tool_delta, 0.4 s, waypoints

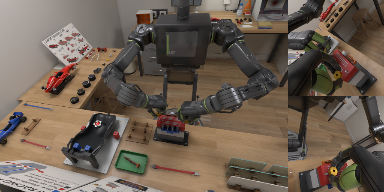R 8 575 498, 13 99 -2, 84 -10 53, 17, tips 15 32 124, 24 64 125, 7 63 125, -10 43 56, -22 42 51. L 131 578 452, -14 99 -1, 85 11 -51, 16, tips 15 -33 123, 24 -64 125, 6 -65 124, -10 -43 56, -22 -41 51. Base. Camera 751, -7 68 73, 99 10 0

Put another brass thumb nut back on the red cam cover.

R503503504499500500485t501508498i499493498m500498499r500499500l501499501 L510483502501502516485t500490497i500505498m500505498r500500500l500500500 B500500500
